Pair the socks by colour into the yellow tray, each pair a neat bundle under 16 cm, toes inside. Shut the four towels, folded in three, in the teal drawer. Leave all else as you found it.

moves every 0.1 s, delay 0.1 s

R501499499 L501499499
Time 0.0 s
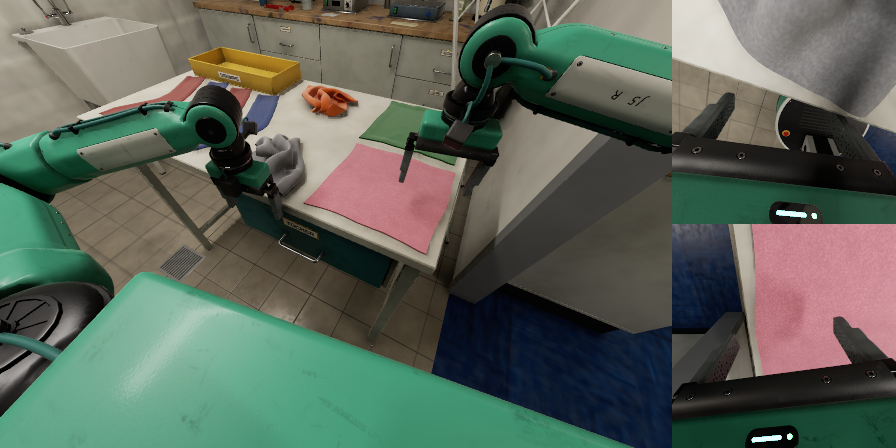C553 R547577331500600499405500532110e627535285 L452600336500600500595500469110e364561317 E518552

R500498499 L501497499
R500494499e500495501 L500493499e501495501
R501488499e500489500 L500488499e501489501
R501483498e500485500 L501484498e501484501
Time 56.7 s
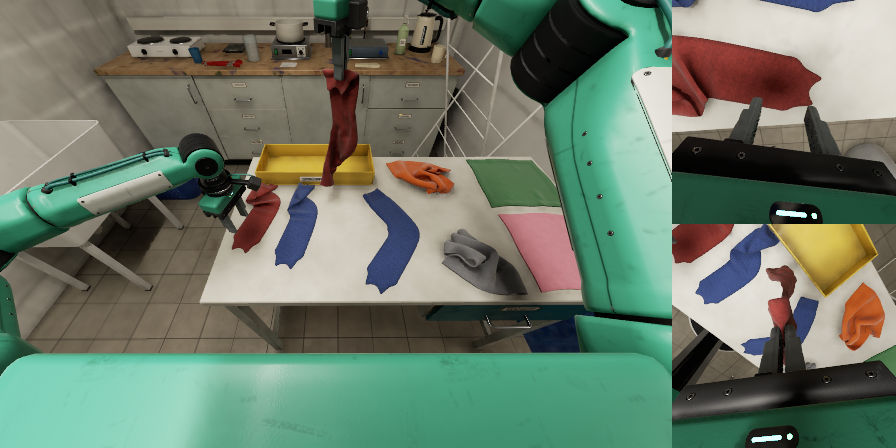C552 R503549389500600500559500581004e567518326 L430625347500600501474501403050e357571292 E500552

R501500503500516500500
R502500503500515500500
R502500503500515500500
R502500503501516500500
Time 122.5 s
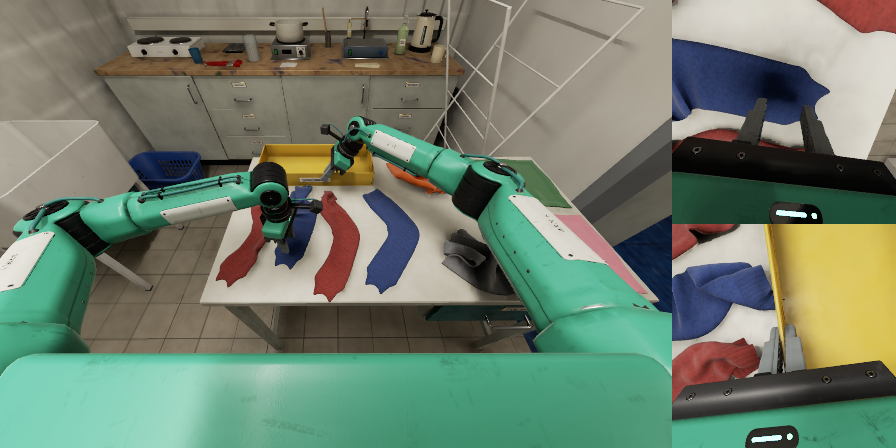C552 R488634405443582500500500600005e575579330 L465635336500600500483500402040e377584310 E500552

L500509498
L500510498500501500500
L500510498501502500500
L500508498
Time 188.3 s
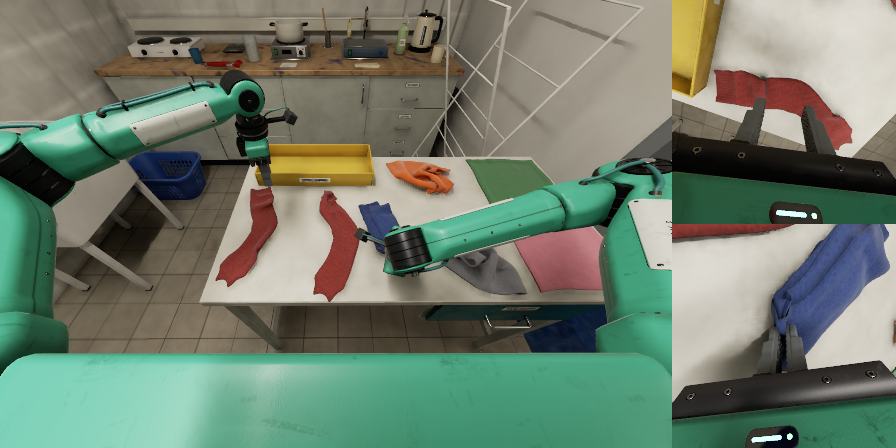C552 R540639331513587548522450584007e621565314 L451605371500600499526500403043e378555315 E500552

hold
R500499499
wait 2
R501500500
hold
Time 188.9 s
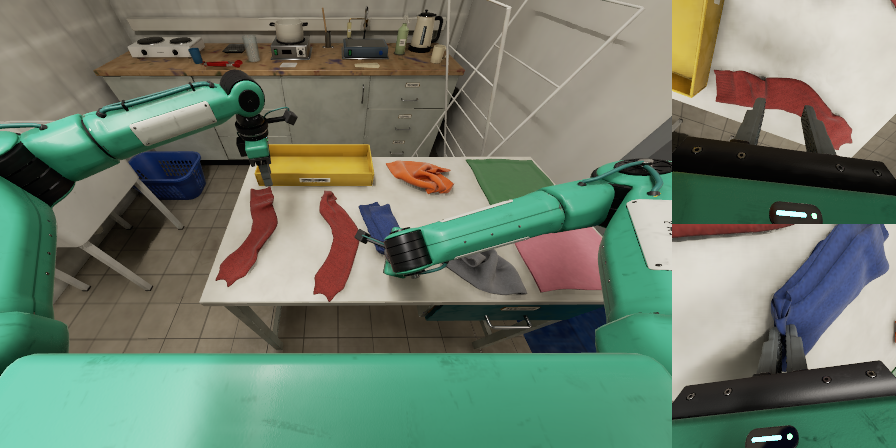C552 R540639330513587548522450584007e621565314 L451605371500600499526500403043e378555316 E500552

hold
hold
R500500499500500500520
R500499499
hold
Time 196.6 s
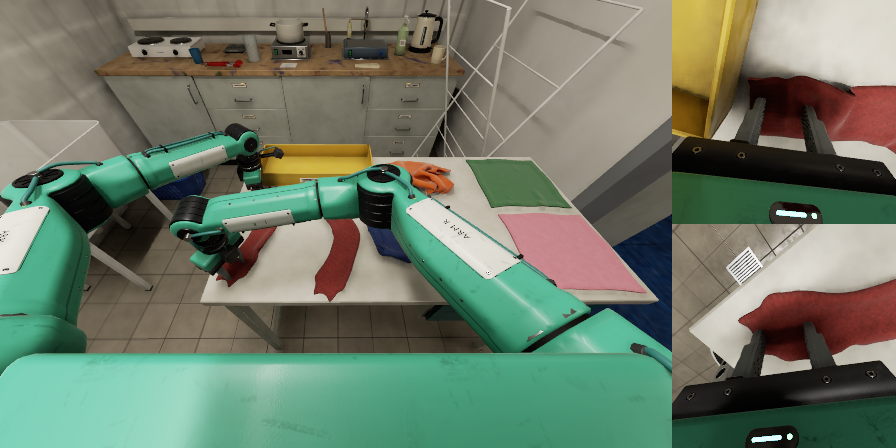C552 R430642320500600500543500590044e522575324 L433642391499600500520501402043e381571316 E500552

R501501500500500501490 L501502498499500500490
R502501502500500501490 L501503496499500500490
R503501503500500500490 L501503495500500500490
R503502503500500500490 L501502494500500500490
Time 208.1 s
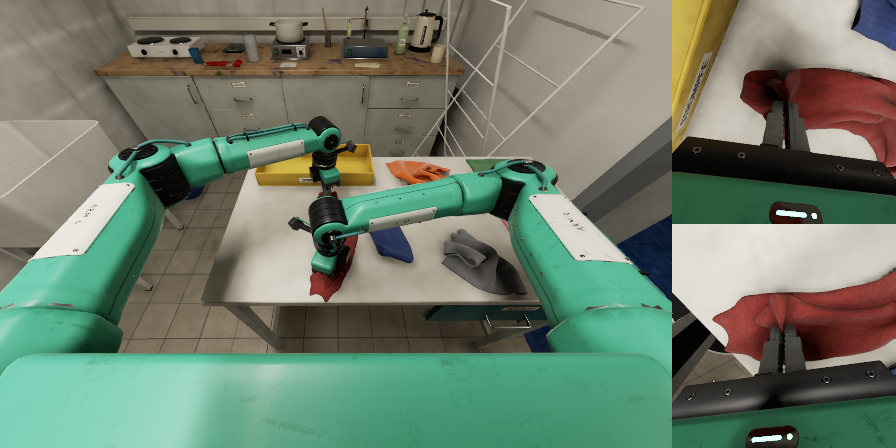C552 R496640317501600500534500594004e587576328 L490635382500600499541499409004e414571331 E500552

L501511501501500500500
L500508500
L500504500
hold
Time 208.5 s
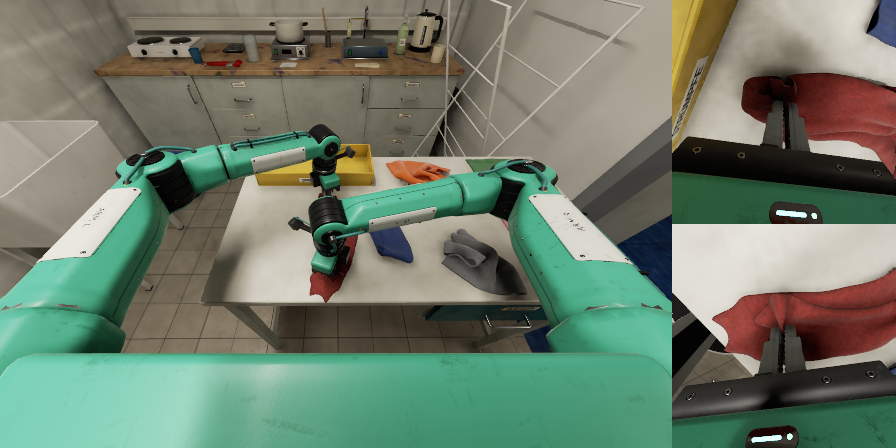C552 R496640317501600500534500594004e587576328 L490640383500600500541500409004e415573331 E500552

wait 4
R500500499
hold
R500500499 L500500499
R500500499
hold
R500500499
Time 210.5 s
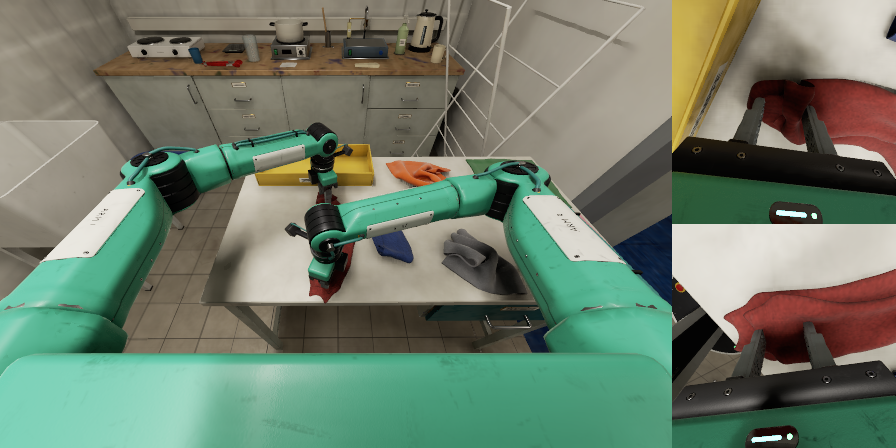C552 R495641313501600500534500594044e585577329 L489640387500600499541499409044e417573331 E500552

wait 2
L500500499
hold
R500499499
hold
R500496499 L500496499
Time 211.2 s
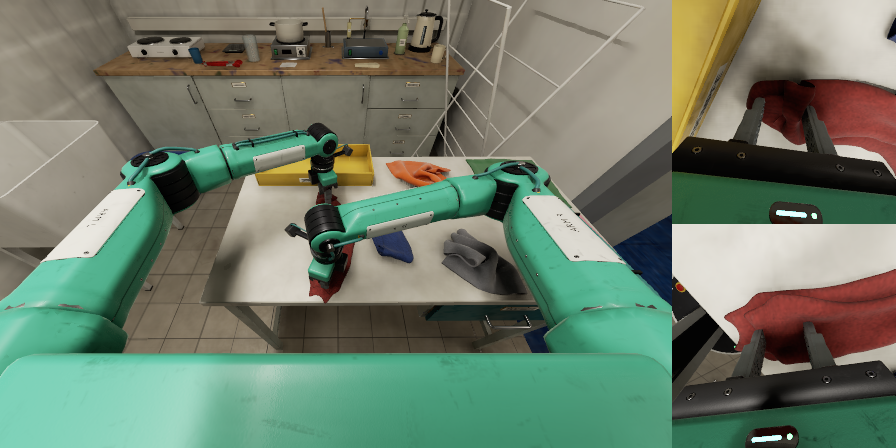C552 R495641313501600500534500594044e585577329 L489640387500600499541499409044e417573331 E500552

R500491499 L500490499
R500484499 L500483499
R501477499 L499477498
R506475501500499500500 L495474497500501500500
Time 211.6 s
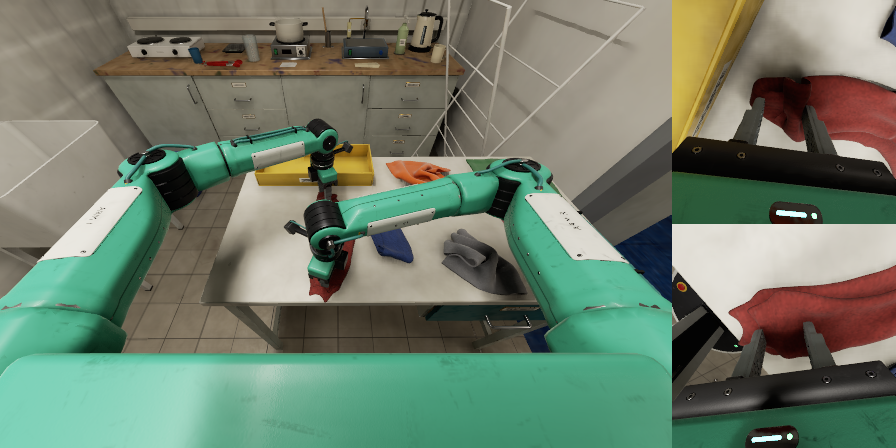C552 R495636313500600500534500594044e585574329 L489635387500600500541500409044e416570331 E500552

R514477506500497500500 L487475495500502500500
R523480511500496500500 L479478493500503500500
R533483515500494500500 L471481489500505500500e472488493
R539486518500492500500 L465482488500506500500
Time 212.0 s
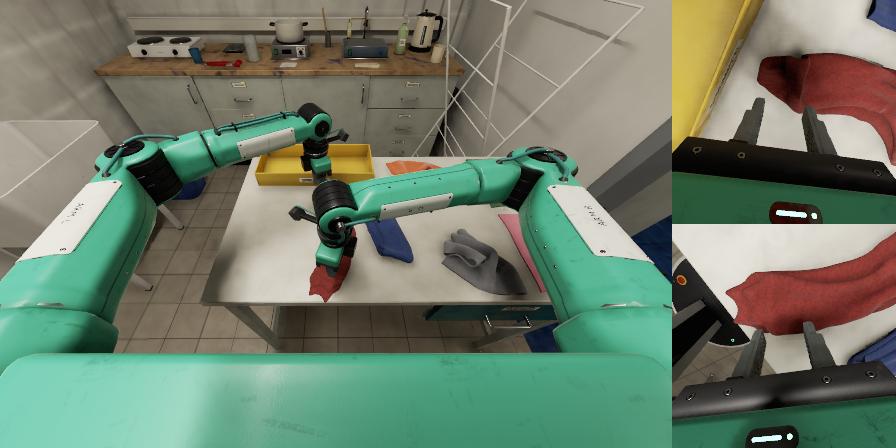C552 R503626317500600500529500596044e597567327 L482625385500600500538500407044e406565329 E500552

R542487519500492500500 L462482487500506500500
R542487520500492500500 L462483486500507500500
R542487521500492500500 L462482487500507500500
R542487521500492499500 L462482487500506500500
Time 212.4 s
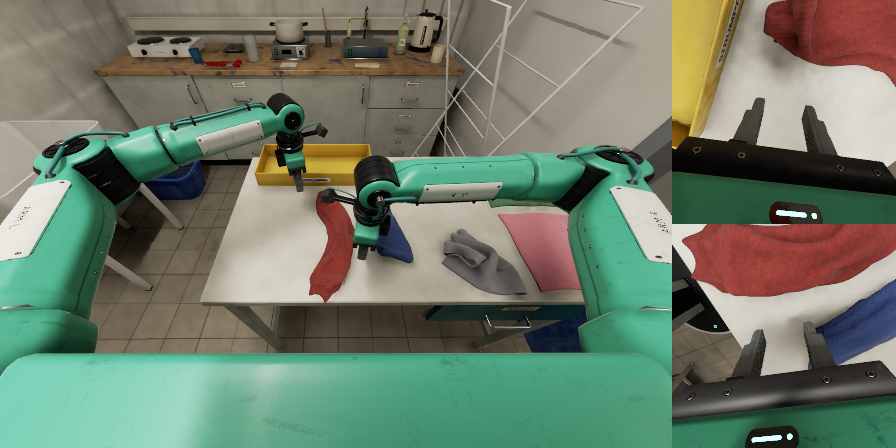C552 R521620326499600500517500599044e616563317 L465617379500600500528500404044e389562322 E500552

R542487520500492499500e533489477 L462483487500506501500e471491483
R537488517500493500500e528490479 L466485488500506501500e476492484
R529491513500494500500 L474488490499504500500e481493487
R518494508 L484493494499502500500e489497492
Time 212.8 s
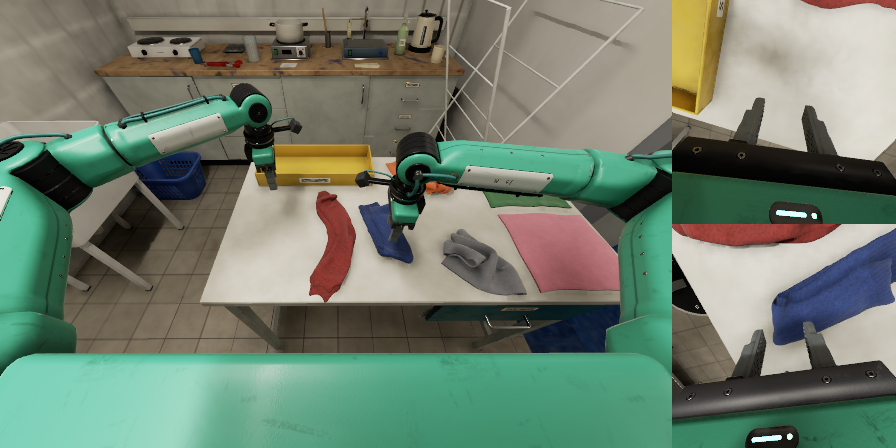C552 R539616335499600500505500600044e629559308 L449611374500600501519501402044e377558315 E500552

R507497503501499499500 L493497498
hold
R500499499500500500500 L500499499
R500499499
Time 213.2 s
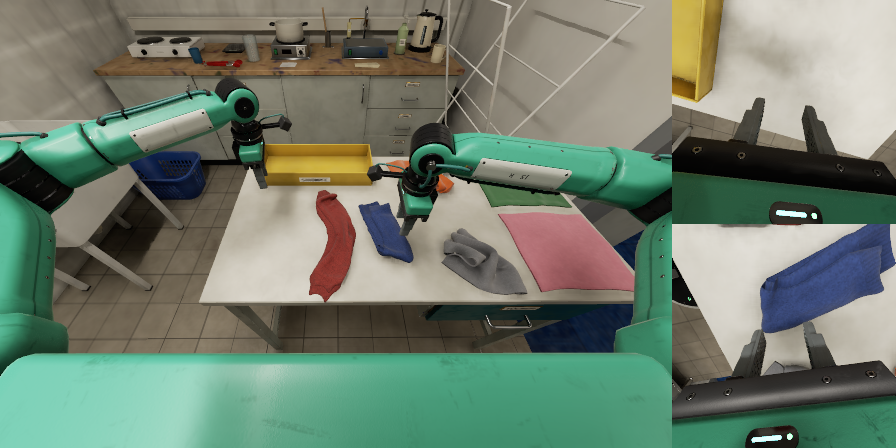C552 R542614336500600500503500600044e630558307 L447609374500600500518500402044e376557314 E500552

hold
L504500496500501500504
L512503492500502500500
L523506487500503500500
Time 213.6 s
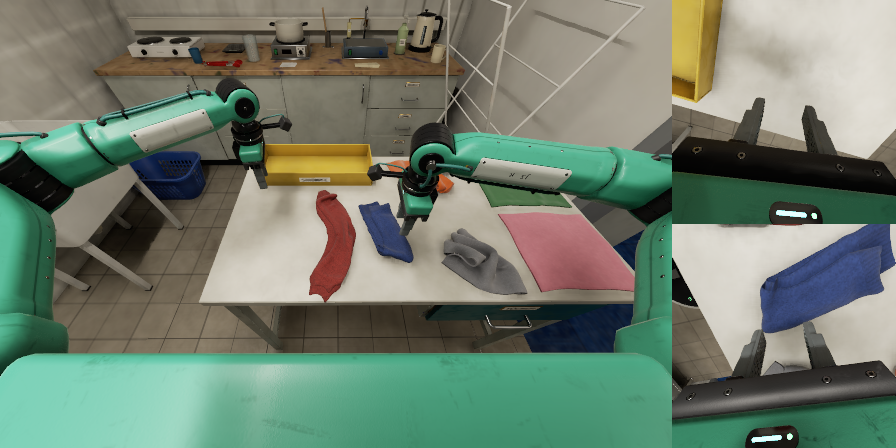C552 R542614336500600500503500600044e630558307 L448609373500600500517500401049e377558315 E500552

L533508482500504500500
L538510479500505500500
L539510479500506500500
L538510479500506500500e522505513
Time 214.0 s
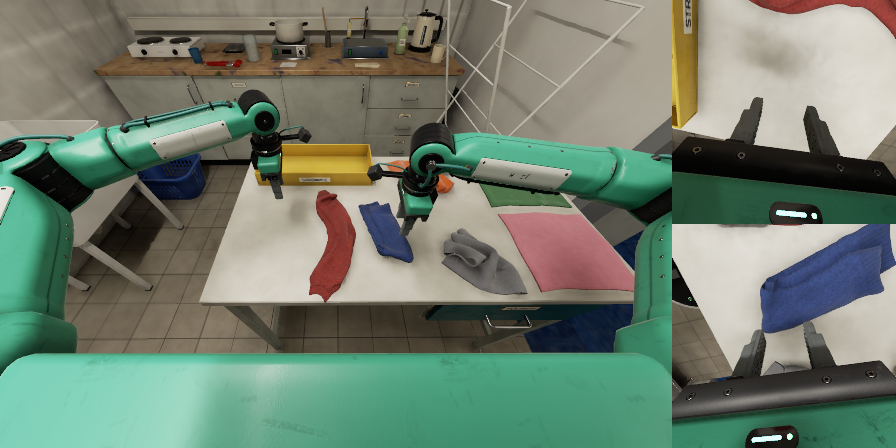C552 R542614336500600500503500600044e630558307 L463614365500600500510500401048e384561320 E500552

L538510478500505500500e523504513
L538510478500505500500e525507513
L538510478500505500500e527508513
L538510479500505499500e527505512
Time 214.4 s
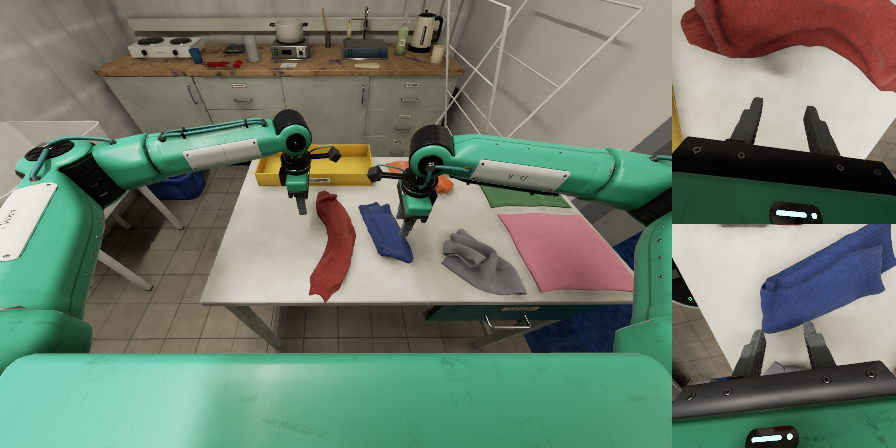C552 R542615336500600500503500600044e630559307 L480619356499600500502500400048e395564325 E500552

L538511479500505499500e528509511
L535511480500505500500e529510510
L529513483500504500500e526509508
L522515487
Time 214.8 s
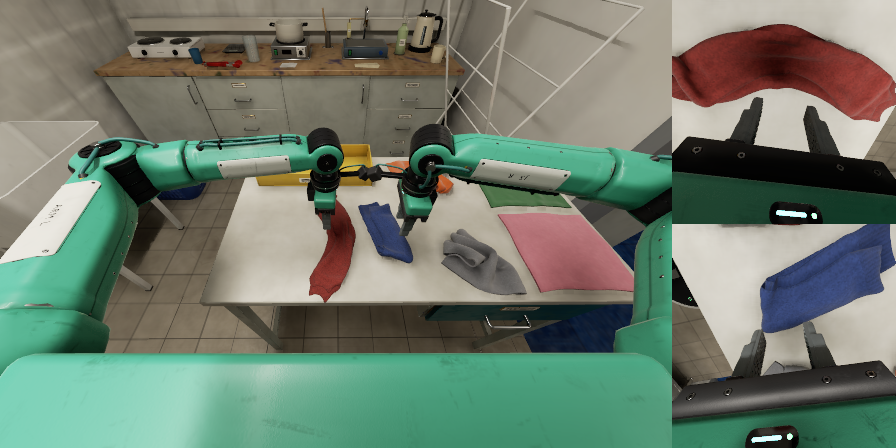C552 R542615336499600500503500600044e630559307 L496625347500600500494500400048e407567330 E500552

L514518492500501500500
L509518495
L505517496
L502515498
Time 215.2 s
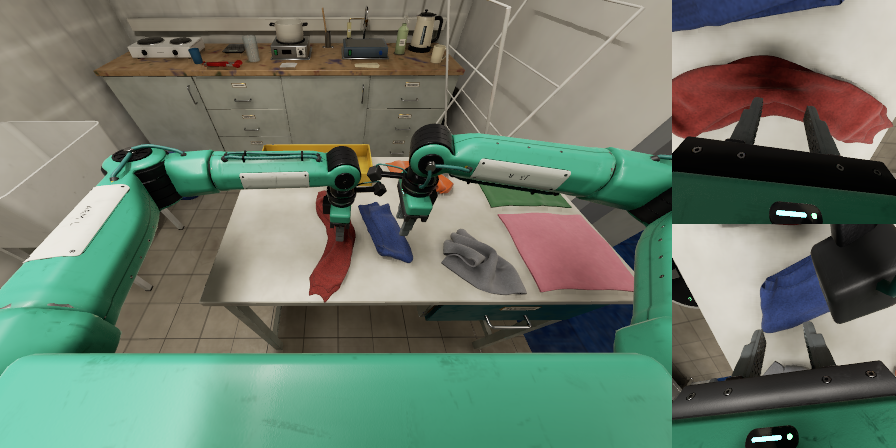C552 R542615336499600500503500600044e630559307 L502632344499600500493500400048e412571330 E500552

L500513498
L500510499
L500507500501500499500
L499505499
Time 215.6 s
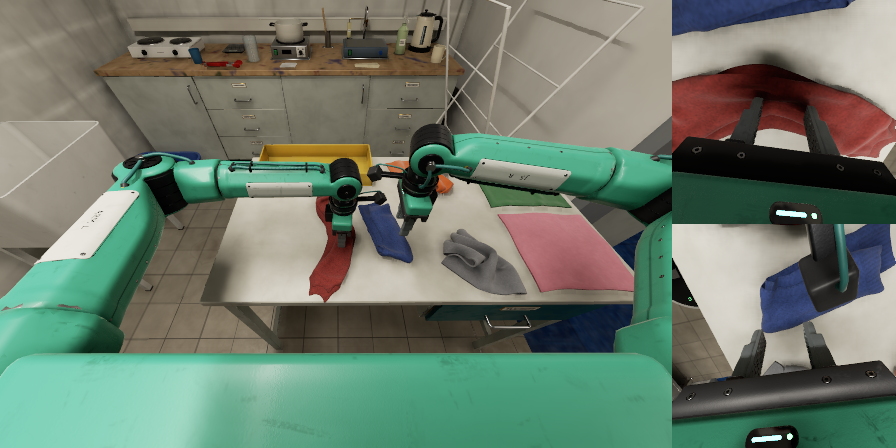C552 R542615336499600500503500600044e630559307 L503638344500600500493500400048e412574330 E500552

hold
hold
hold
L500500499
L500501499
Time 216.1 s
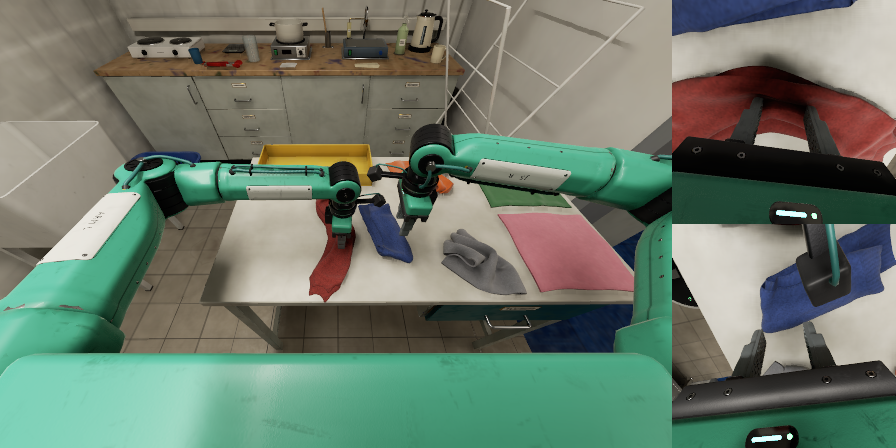C552 R542615336499600500503500600044e630559307 L503639344500600500493500400048e412575330 E500552

L499502499
L499503499
L499503499
L499503499
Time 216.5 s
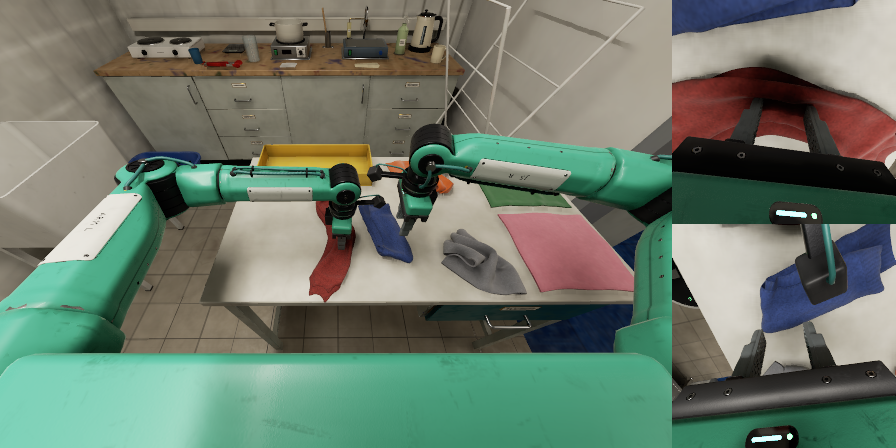C552 R542615336499600500503500600044e630559307 L503641344500600500493500400048e412576330 E500552

L499502499
L499503499
hold
L499502499
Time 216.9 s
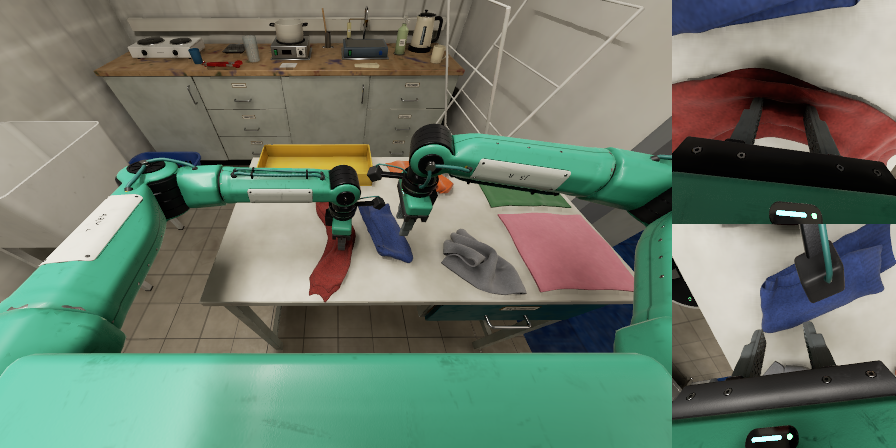C552 R542615336499600500503500600044e630559307 L503641344500600501493501400048e412576330 E500552

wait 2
L499502499499500500490
L499502499499500500490
L499502499500500500490
L499503499500500501490
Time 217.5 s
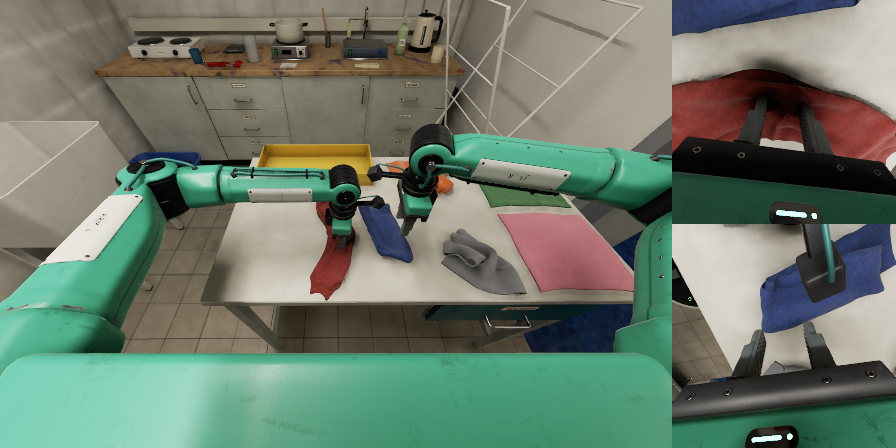C552 R542615336499600500503500600044e630559307 L503641344501600501493501400039e412576330 E500552

L499503499500500501490
L499502498499500500490
L499502498499500500490
L499503499500500500490
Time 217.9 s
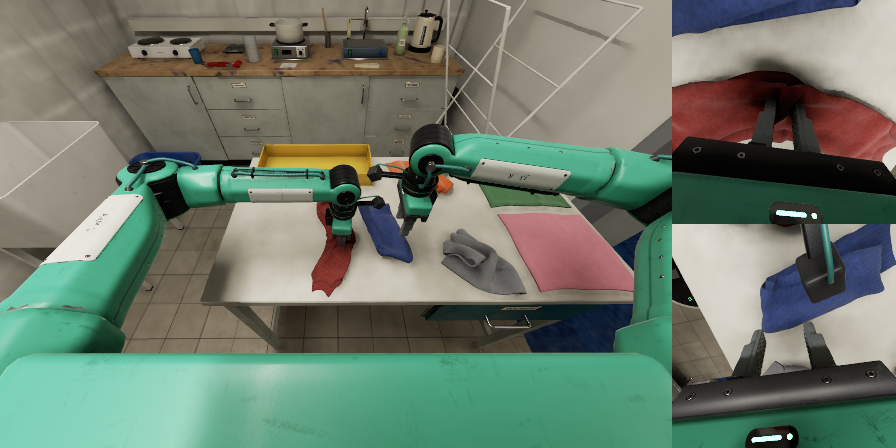C552 R542615336499600500503500600044e630559307 L503641344500600500493500400020e413576330 E500552

L499503499500500500490
L499502498499500500495
L499502498499500500495
L499503499
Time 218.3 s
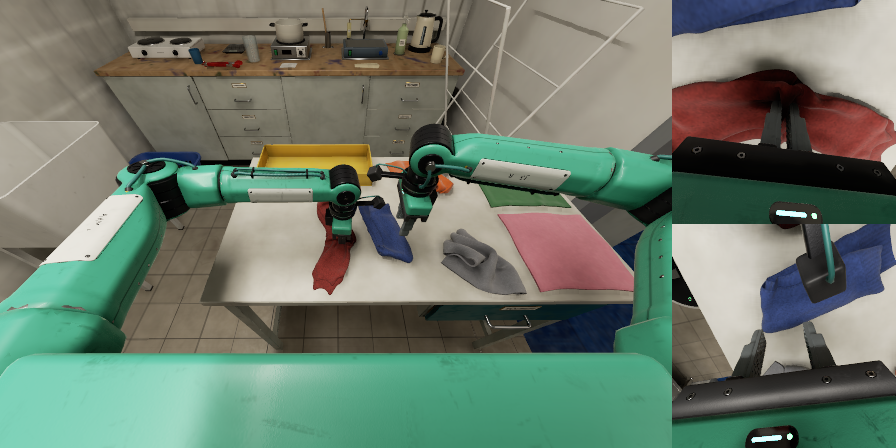C552 R542615336499600500503500600044e630559307 L503641344500600500493500400007e412576330 E500552

hold
hold
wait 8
L499497500
L498491502
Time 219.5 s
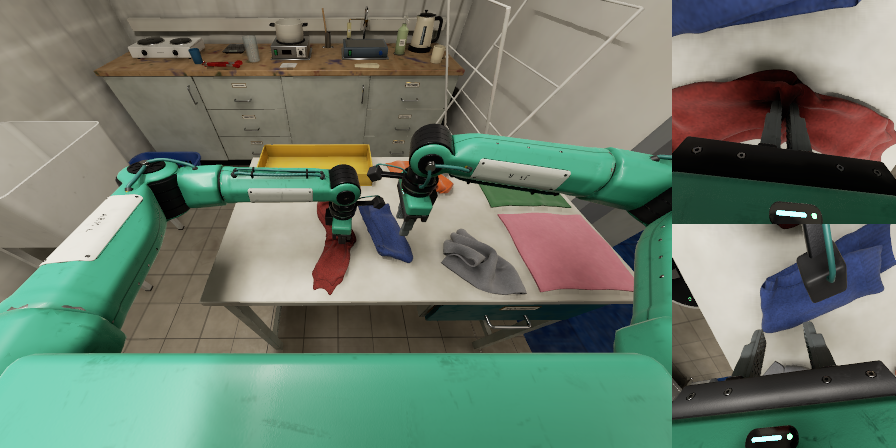C552 R542615336499600500503500600044e630559307 L503641344500600500493500400007e412576330 E500552

L498483504
L498476505
L498474506
L499475508
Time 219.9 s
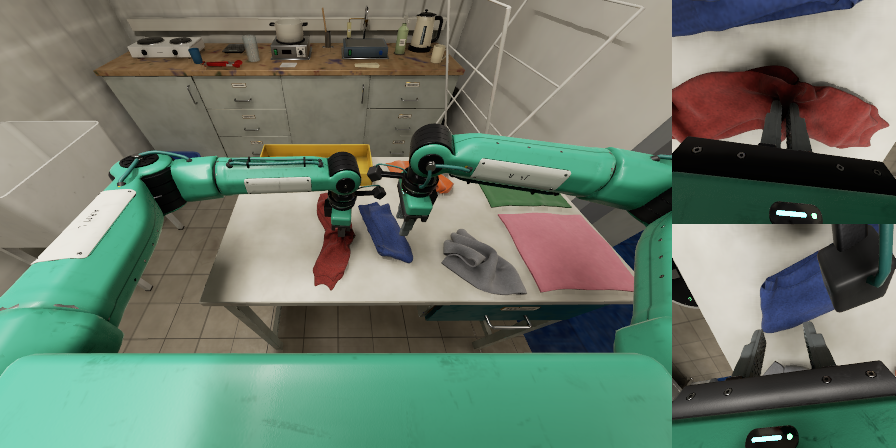C552 R542615336499600500503500600044e630559307 L502632347500600500493500400007e412572330 E500552

L499476510500500499500
L499477512500500497500
L499479513500500495500
L500479515500500495500
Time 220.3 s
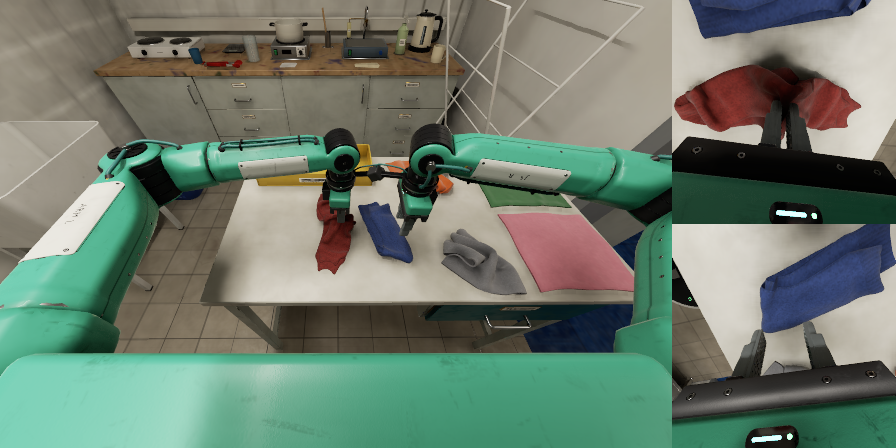C552 R542615336499600500503500600044e630559307 L502622353504600500493500400007e410567330 E500552

L500479515500500495500e497492500
L500479515500500495500e497491500
L500479515500500495500e498493500
L499480515499500496500
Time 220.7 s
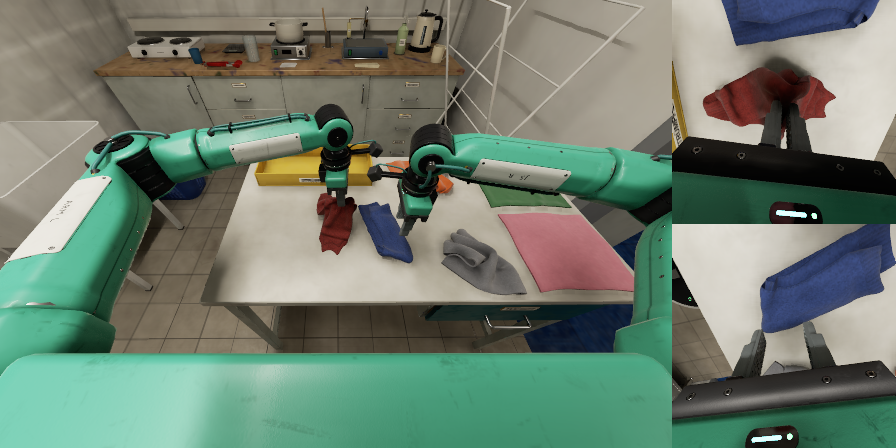C552 R542615336499600500503500600044e630559307 L503613360512599499493500400007e409564330 E500552

L499480516499499496500
L500479516500499496500
L499480516501499496500
L499481516
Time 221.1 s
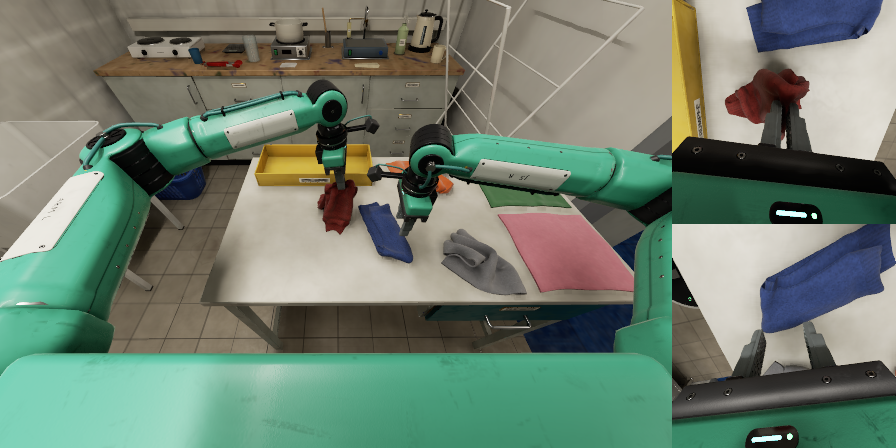C552 R542615336499600500503500600044e630559307 L502604368518598499494500400007e409561330 E500552

L499481517500498498500
L500482517
L499485513500499499500
L499489508500499499500
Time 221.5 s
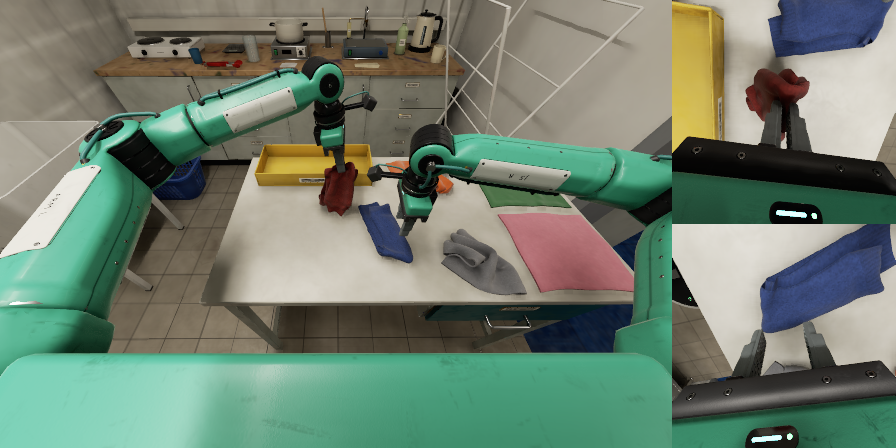C552 R542615336499600500503500600044e630559307 L502597375520598499496500400007e412558331 E500552

L499494504
hold
hold
hold
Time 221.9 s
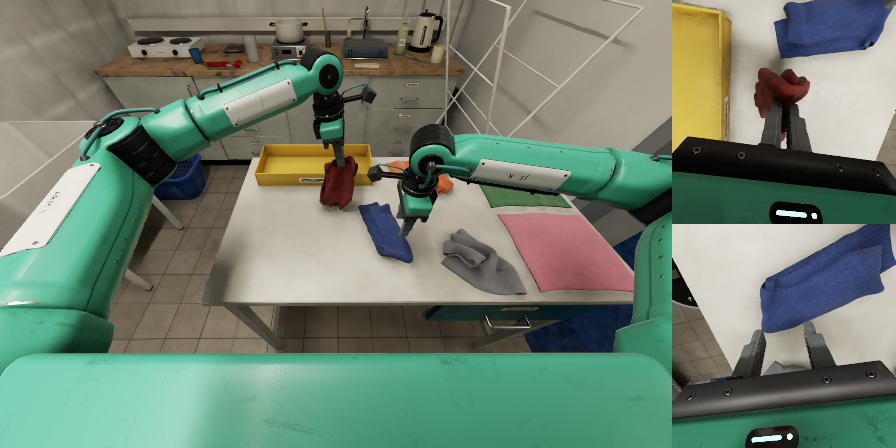C552 R542615336499600500503500600044e630559307 L502596376520598499497500400007e412558331 E500552

hold
hold
hold
hold
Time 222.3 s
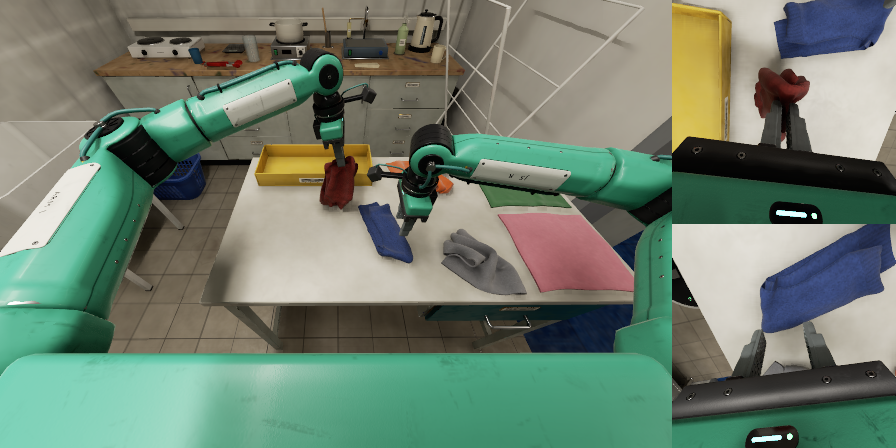C552 R542615336499600500503500600044e630559307 L502596376520598499497500400007e412558331 E500552

hold
hold
L498503496500501500500
L497507493501502500500
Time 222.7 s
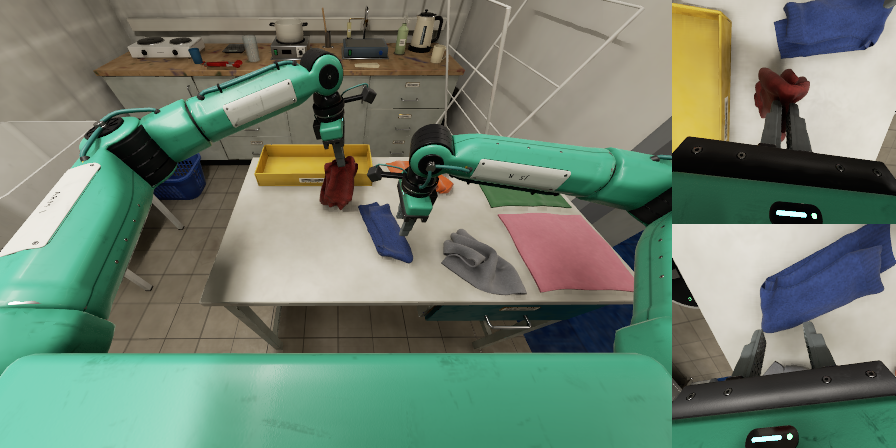C552 R542615336499600500503500600044e630559307 L502596376520598499496500400007e412558331 E500552

L495512490501503499500e492505498
L495514487501504499500
L495514486502503500500
L496514485503502501500
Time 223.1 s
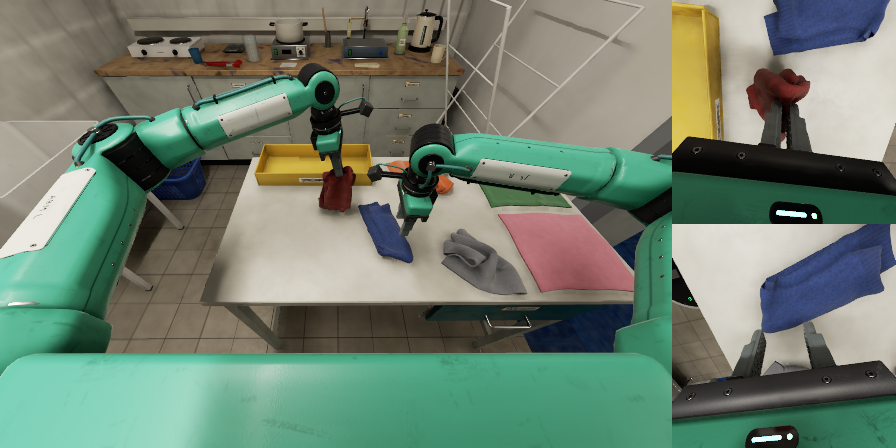C552 R542614336499600500503500600044e630559307 L500602371521598500491502400007e407560330 E500552

L497514484503502501500
L497514484503502501500
L496513484504502501500
L497513483504502501500
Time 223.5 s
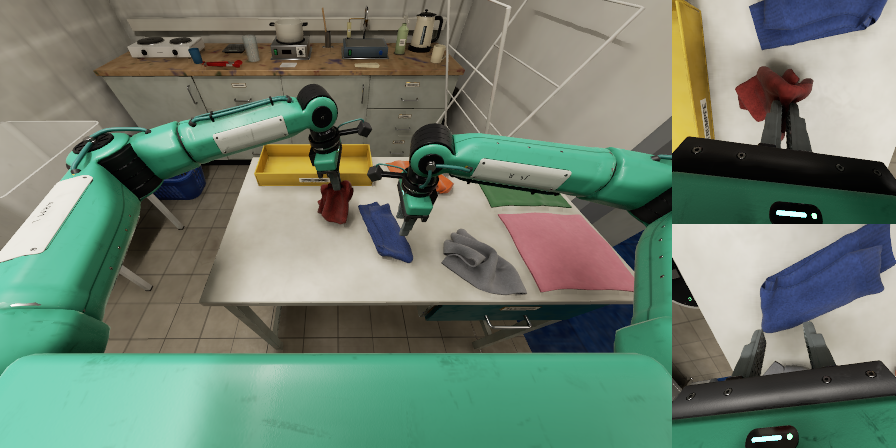C552 R542614336499600500503500600044e630559307 L499609364519598505488507401007e403564328 E500552

L497513484503502501500
L497513484503502502500
L497513484503502502500
L497513484504502501500
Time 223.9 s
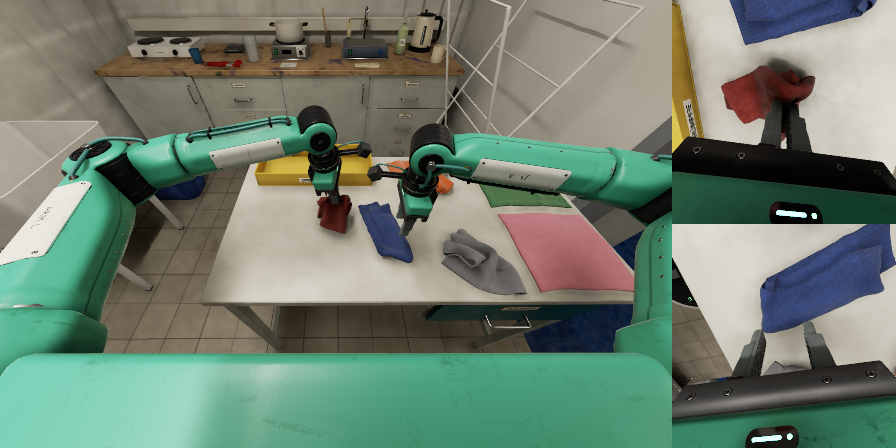C552 R542615336499600500503500600044e630559307 L498615358517598509485512402007e401566327 E500552

L497513484504502501500
L497513484504502501500
L497513484505502501500
L497513484507502502500
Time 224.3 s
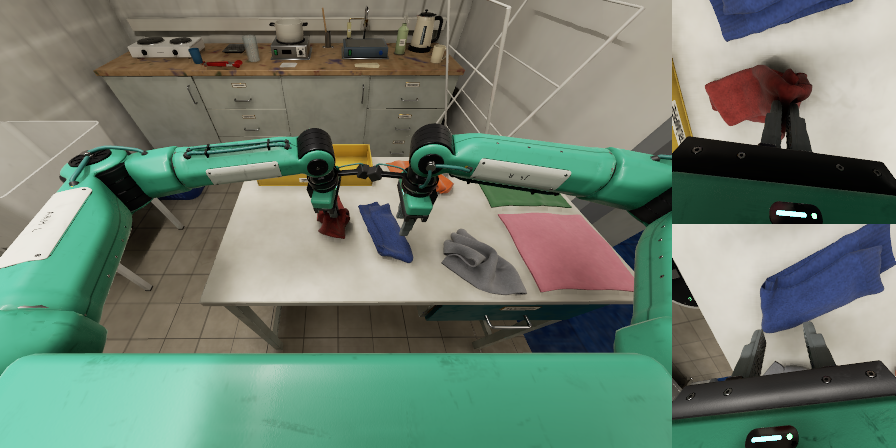C552 R542615336499600500503500600044e630559307 L497622351516597516482519403007e398569326 E500552

L497512484508502502500
L497512484507502502500e498501499
L497512484507502502500e499503499
L497512485508502502500e499505499
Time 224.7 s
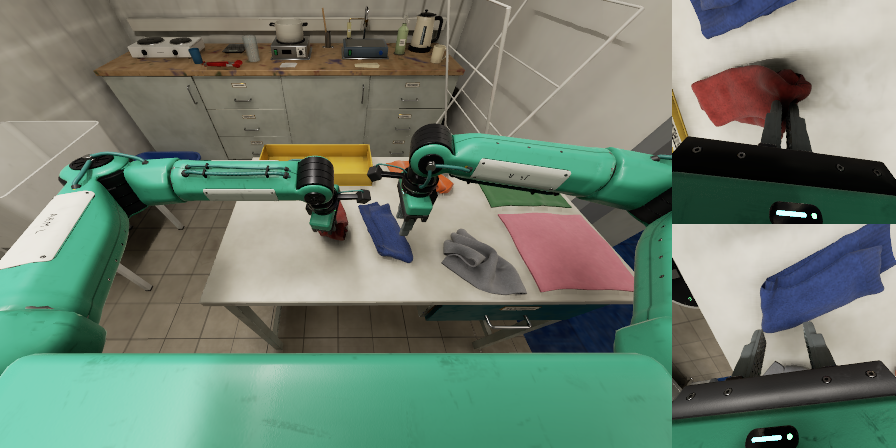C552 R542615336499600500503500600044e630559307 L496627344514595527478529407007e397571325 E500552

L497513485507502502500
L498512485507502501500
L498512484508502501500
L497512484508502501500
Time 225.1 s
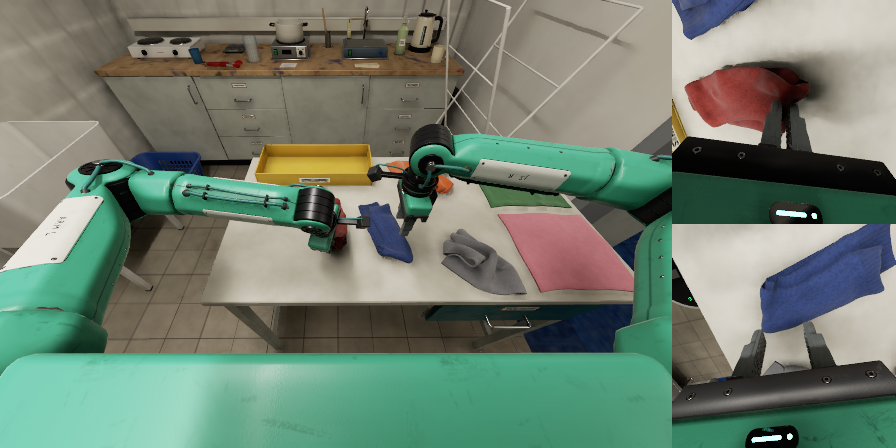C552 R542615336499600500503500600044e630559307 L495633338513592537475539412007e397574325 E500552

L497512484507501500500
L497512485507500498500
L498509488506500498500
L499506491504500499500
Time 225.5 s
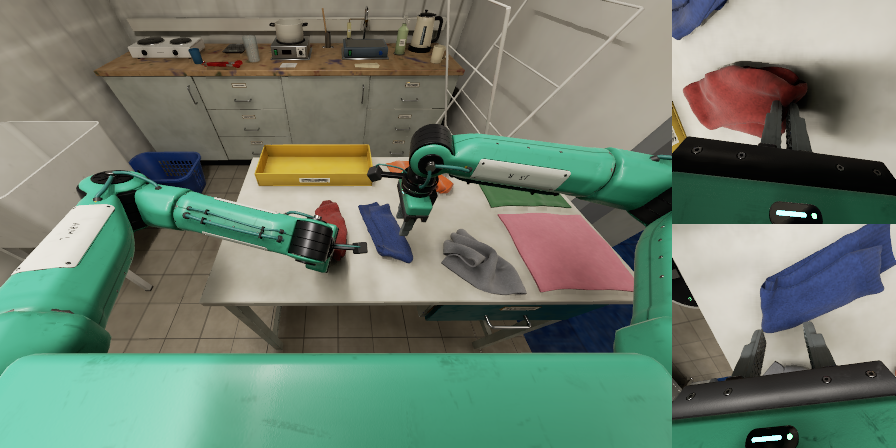C552 R542615336499600500503500600044e630559307 L494638332514587546475548416007e397579324 E500552

L499503495
L499501498501500500500
hold
hold
